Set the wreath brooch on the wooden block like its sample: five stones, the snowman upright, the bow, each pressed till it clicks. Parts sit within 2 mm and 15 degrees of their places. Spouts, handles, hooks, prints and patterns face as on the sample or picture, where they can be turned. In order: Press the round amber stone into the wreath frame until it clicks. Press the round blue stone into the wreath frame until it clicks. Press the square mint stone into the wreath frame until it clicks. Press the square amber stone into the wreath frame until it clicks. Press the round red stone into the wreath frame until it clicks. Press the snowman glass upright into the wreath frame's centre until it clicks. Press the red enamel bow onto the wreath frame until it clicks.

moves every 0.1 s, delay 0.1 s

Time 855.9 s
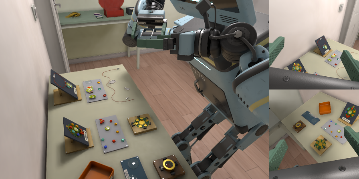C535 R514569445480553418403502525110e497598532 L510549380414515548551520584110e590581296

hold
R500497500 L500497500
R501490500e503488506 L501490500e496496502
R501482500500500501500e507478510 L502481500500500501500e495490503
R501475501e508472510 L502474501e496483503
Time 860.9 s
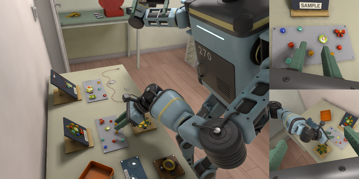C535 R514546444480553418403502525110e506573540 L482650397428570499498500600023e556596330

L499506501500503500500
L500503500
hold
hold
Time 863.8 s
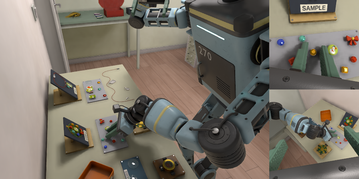C535 R514546444480553417403502525110e506573540 L473656393428569501501500600023e556597332

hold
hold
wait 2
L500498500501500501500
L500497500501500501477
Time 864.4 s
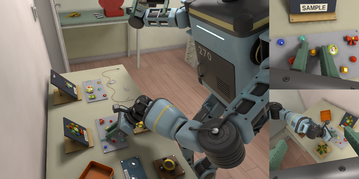C535 R514546445480553417403502525110e506573540 L473656393428569501501500600023e556597331

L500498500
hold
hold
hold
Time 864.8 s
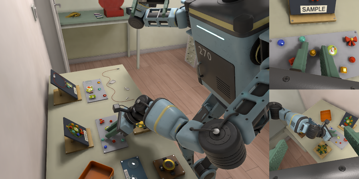C535 R514546445480553417403502525110e506573540 L473655393428569501501499600023e556597331

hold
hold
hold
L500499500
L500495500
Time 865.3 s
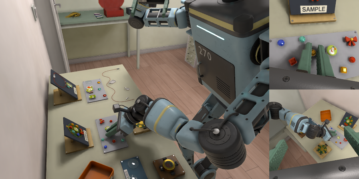C535 R514546444480553417403502525110e506573540 L473655393428569501501499600011e556597331

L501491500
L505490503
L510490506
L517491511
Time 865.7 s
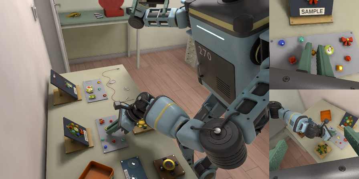C535 R514546444480553417403502525110e506573540 L475651394428569501501499600011e556595330

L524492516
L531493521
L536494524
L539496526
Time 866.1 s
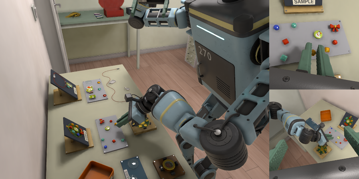C535 R514546444480553417403502525110e506573540 L488648403428569501501499600011e557598331

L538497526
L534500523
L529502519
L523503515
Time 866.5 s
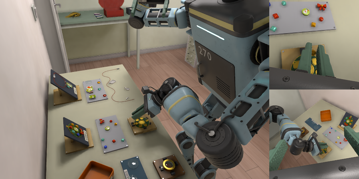C535 R514546445480553417403502525110e506573540 L504647413428569501501499600011e557603336

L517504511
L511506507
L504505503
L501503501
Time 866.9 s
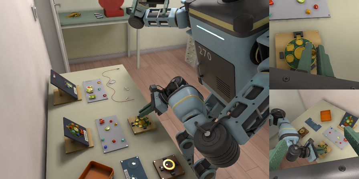C535 R514546445480553417403502525110e506573540 L508649416427569501501499600011e557606339

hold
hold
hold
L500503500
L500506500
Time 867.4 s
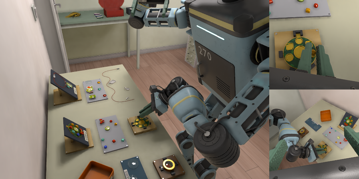C535 R514546444480553417403502525110e506573540 L508649416428569501501499600011e557607339

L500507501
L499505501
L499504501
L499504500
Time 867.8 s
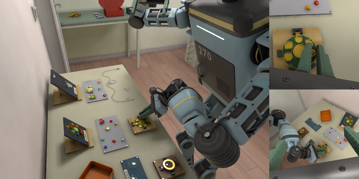C535 R514546444480553417403502525110e506573540 L508652416428569501501499600011e558608339

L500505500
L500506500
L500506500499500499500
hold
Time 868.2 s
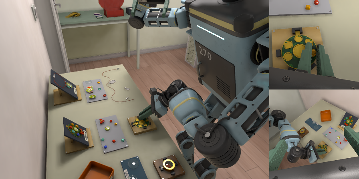C535 R515546444480553417403502525110e506573540 L508652416427568501501499600011e558608339

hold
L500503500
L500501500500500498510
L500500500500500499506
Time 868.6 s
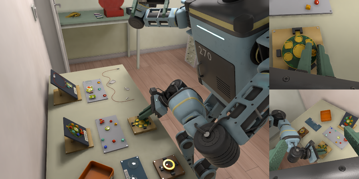C535 R514546444480553418403502525110e506573540 L508652416428569500501500600012e558608340

hold
hold
hold
L499496500
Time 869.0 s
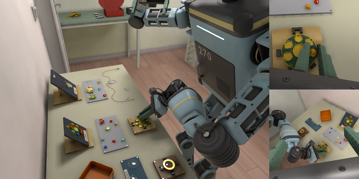C535 R514546444480553417403502525110e506573540 L508652416428569501501500600017e558608340

L499491499501500500506
L496490495501498500500
L491492490500496500500
L485494484500495500500
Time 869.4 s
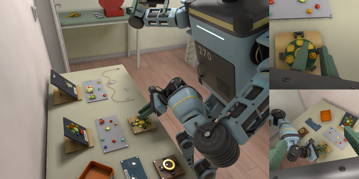C535 R514546444480553417403502525110e506573540 L506649414428569499498499600023e557606338

L479495477500494500500
L473497470500493500500
L469498467500493500500
L467500464500493500500
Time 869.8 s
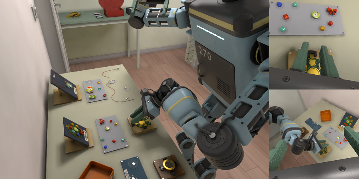C535 R514546444480553417403502525110e506573540 L493647400428569491487499599023e558602333

L467501464500493500500e500487489
L467503464500493500500
L468503466500493500500
L472504469500493500500
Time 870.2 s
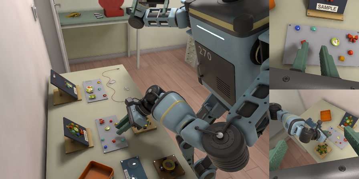C535 R514546444480553417403502525110e506573540 L481649387430569484478500598023e558598330

L477505474500493500500
L482506479500494500500
L486506485500495500500
L491505491500496500500
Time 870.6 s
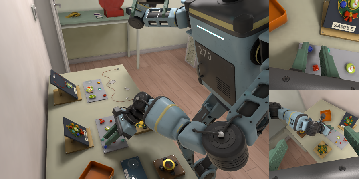C535 R514546444480553418403502525110e506573540 L472651377431569478469500595023e557597330

L496505496
L499503499500499501500
hold
hold
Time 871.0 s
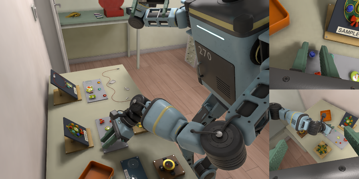C535 R514546444480553417403502525110e506573540 L471652376431569476467499594023e557598331

hold
L501504500
L501507501
L500507501
L500505500
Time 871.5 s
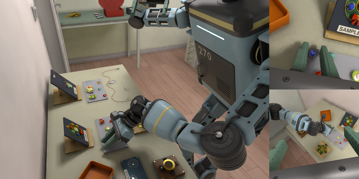C535 R514546444480553417403502525110e506573540 L471654377431569477467499594023e557599331

hold
hold
L500500500500500500477
hold
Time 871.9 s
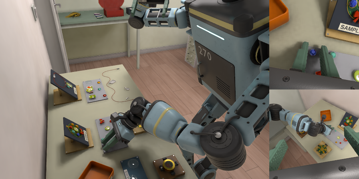C535 R514546444480553417403502525110e506573540 L472655376431569476467499594023e557599332

hold
hold
L500499500
L500496500
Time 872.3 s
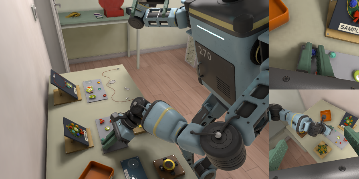C535 R514546444480553417403502525110e506573540 L472655376431569477467499594011e557599332

L501491500
L506489503500498500500
L512490508500497500500
L520492515500495500500
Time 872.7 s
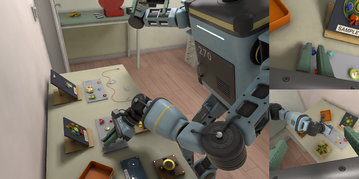C535 R514546444480553417403502525110e506573540 L474651378432569475465499594011e557598331

L528492520500494499500
L536493525500494499500
L542494528500494500500
L545497530499493500500
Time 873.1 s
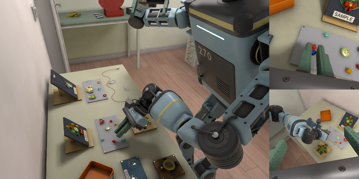C535 R514546444480553417403502525110e506573540 L489648388435569470457499590011e557603335

L544498530499493500500
L540501527500494500500
L534502523500494500500
L526504518500494499500e497511520
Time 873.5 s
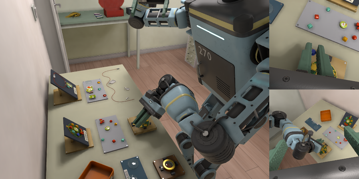C535 R514546445480553417403502525110e506573540 L506647400437569463448499586011e557610345

L520505514500495499500
L512505508500497500500
L506505504500498500500
L502503501
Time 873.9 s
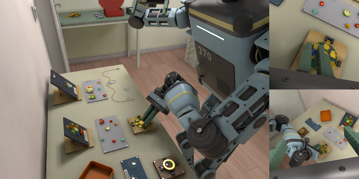C535 R514546444480553417403502525110e506573540 L512650404440569460444499583011e556613350

hold
hold
L500503501
L501505501
L501505501
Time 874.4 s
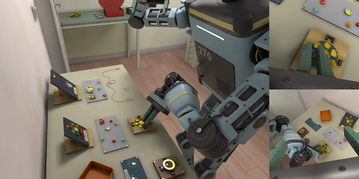C535 R514546444480553417403502525110e506573540 L512650404440569460444499583011e556614350

L499504500
L499504500
L500505500
L500505500
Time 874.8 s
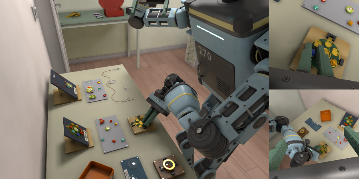C535 R514546444480553417403502525110e506573540 L512652404440569460444499583011e557614350

L500506500
L500506500
hold
hold
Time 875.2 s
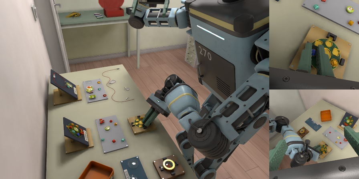C535 R515546444480553417403502525110e506573540 L512652405439568459443499582011e557614350

L500503500
L500501500500500499510
L500501500500500499506
hold
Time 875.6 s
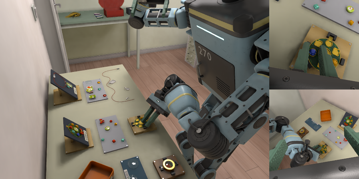C535 R514546445480553417403502525110e506573540 L512652405440569459443500582017e557614351

hold
L500500499
L500496500
L499492500500501500505
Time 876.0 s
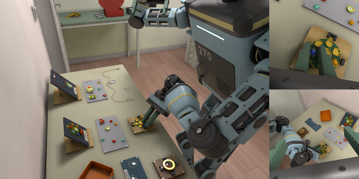C535 R514546444480553417403502525110e506573540 L512652404440569459443500582017e557614350

L497490499500505500500
L495492496500509500500
L490494493500514500500
L485495489500516500500
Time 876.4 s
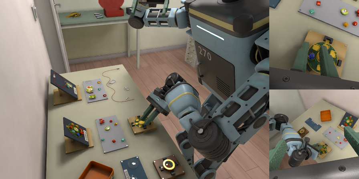C535 R514546445480553417403502525110e506573540 L510648403435569467455500589022e556610344

L481496485500517500500
L479498484500518500500
L478500483500518500500
L477501483501517500500
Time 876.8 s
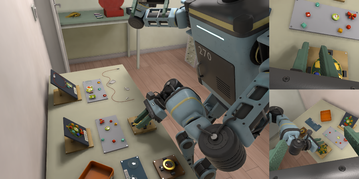C535 R514546444480553417403502525110e506573540 L500648395429569487482500598022e560601330

L477502482501517500500
L478504483500518500500
L481505486500518500500
L484506488500517500500
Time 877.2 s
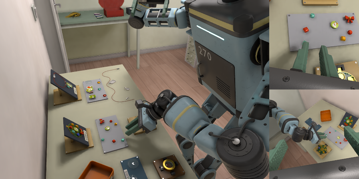C535 R514546444480553417403502525110e506573540 L492649389428569504505500600022e565593320

L488505491500515500500
L492506494501514500500
L495505497501510500500
L498504499500506500500
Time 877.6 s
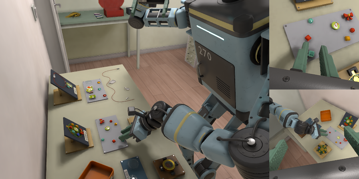C535 R514546444480553417403502525110e506573540 L488652386430569518525499597022e567588315

L500502500500503500500
hold
hold
L500500501
hold
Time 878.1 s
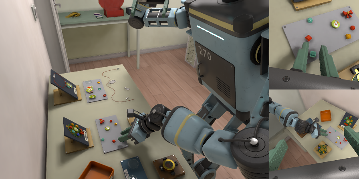C535 R514546444480553417403502525110e506573540 L488652386431569520527499596022e567588315

hold
L500503501
L501507501
L501508501
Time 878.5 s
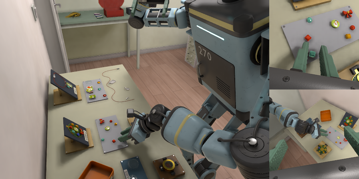C535 R514546444480553417403502525110e506573540 L488654386431569520527499596022e567589316

L500505500
L500503500
hold
hold
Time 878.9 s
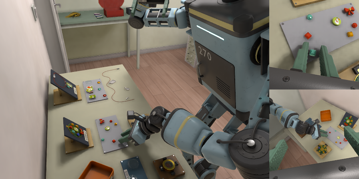C535 R514546444480553417403502525110e506573540 L488655386431569520527499596022e567590316

L500500500500501500478
hold
hold
hold
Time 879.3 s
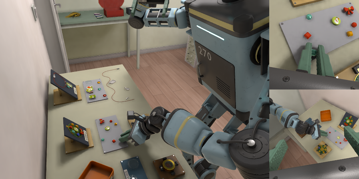C535 R514546444480553417403502525110e506573540 L488655386431569521528499596011e568590316

L500499500
L500495500
L500491500500499500500
L503489502500495500500
L506489506500490500500
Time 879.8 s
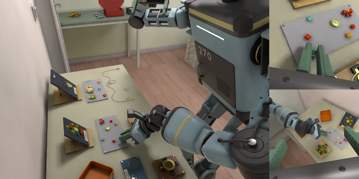C535 R514546444480553417403502525110e506573540 L489652387430569519525499597011e567589315

L511491511500486500500
L517492516500484500500
L522493521499483500500
L525494524499482500500
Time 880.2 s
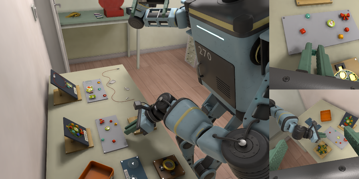C535 R514546444480553418403502525110e506573540 L497648395428569500500500600011e564595322

L525497523500482500500e484520531
L522500519500482500500
L516503515500484500500
L512506511500487499500
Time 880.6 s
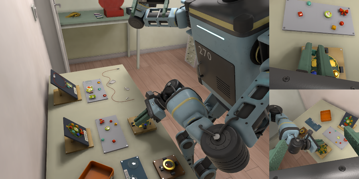C535 R514546445480553417403502525110e506573540 L505648403430569483475499597011e558604335

L507506506500490500500
L503505502499493500500
hold
L500500500500499500500
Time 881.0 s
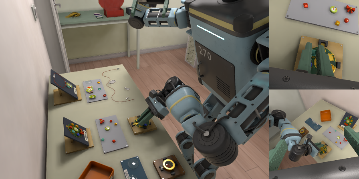C535 R514546445480553417403502525110e506573540 L507650404432569476467500594011e557608341

hold
hold
L500503500
L500505499
L500505499
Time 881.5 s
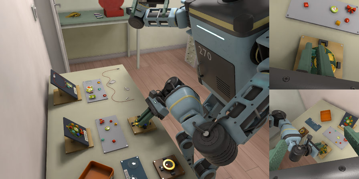C535 R514546445480553417403502525110e506573540 L507651403432569476467500594011e557608340

L499505500
L499505500
L500505501
L501505500
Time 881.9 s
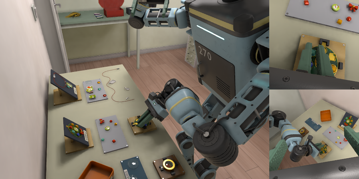C535 R514546445480553417403502525110e506573540 L506652403432569476467500594011e558609341

L501506500
hold
hold
L500503500
L500501500500500498510
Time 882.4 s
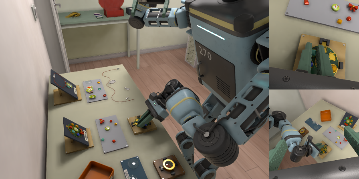C535 R514546445480553417403502525110e506573540 L506653403431568476467499594011e558609341

L500501500500500499506
L500500499
L500495500
L499491500500501500505
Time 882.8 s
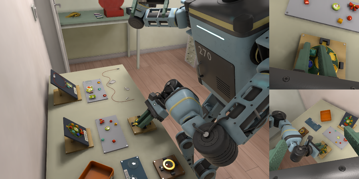C535 R514546444480553417403502525110e506573540 L506652403432569476466500594017e558609341

L495490501500503500500
L490490502500504500500
L481492504501506500500
L474495505500508500500
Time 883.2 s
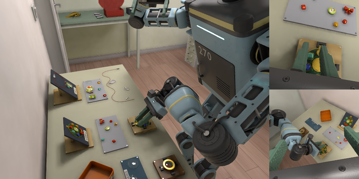C535 R514546444480553417403502525110e506572540 L503648404431569479471500596022e556605340

L466498506500509500500
L462501508500509500500
L464503507500508500500
L470506506500508500500
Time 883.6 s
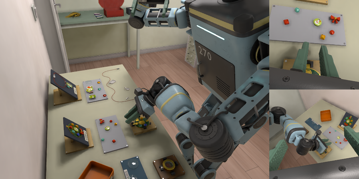C535 R514546444480553418403502525110e506572540 L488648407429569488483500599022e552601341

L477507505501508500500
L483508503501507500500
L490507502500505500500
L496505501500503500500
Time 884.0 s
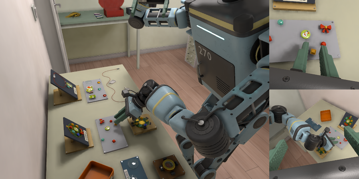C535 R514546444480553418403502525110e506572540 L479651408428569496494500600022e551600342

hold
L500501500
hold
hold
L501504500
